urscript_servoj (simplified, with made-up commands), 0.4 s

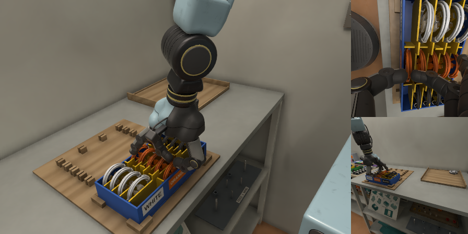R joints -10 20 12 142 -41 10 54, 481 148 951, 19 3 -98, 98 11 19, 4, tips 0 -15 158, 30 99 175, 0 12 160, -30 95 176. Torso joints 550. Base. Camera 136 476 1339, 62 -62 -49, -73 -68 -5
servoj([-0.1671, 0.3481, 0.2157, 2.4796, -0.7182, 0.1754, 0.9509])
rq_move(248)
set_thumb([0.000, -0.015, 0.158])
set_index([0.030, 0.099, 0.175])
set_middle([0.000, 0.012, 0.160])
set_ring([-0.030, 0.095, 0.176])
set_torso([0.550])
set_base([0.000, 0.000, 0.0000])

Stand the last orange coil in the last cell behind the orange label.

servoj([-0.1961, 0.3561, 0.1835, 2.4820, -0.7366, 0.1600, 0.9699])
rq_move(255)
set_thumb([0.000, -0.013, 0.157])
set_index([0.030, 0.098, 0.175])
set_middle([0.000, 0.009, 0.158])
set_base([0.000, 0.000, 0.0001])
